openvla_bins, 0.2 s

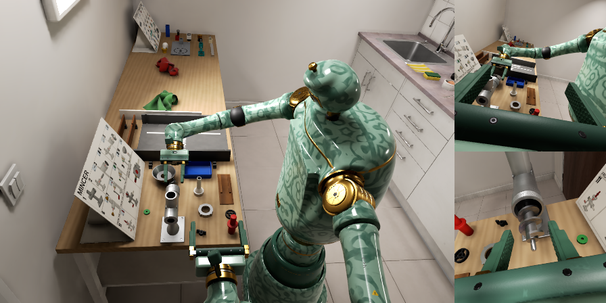R -208 111 1190, 4 92 -39, -99 -1 -12, 52. L -26 191 773, -9 -65 75, 99 1 13, 110. Base. Camera 1811, 8 -76 -65

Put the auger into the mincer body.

128 126 133 97 128 124 120 128 128 128 128 128 128 255 128 128 128
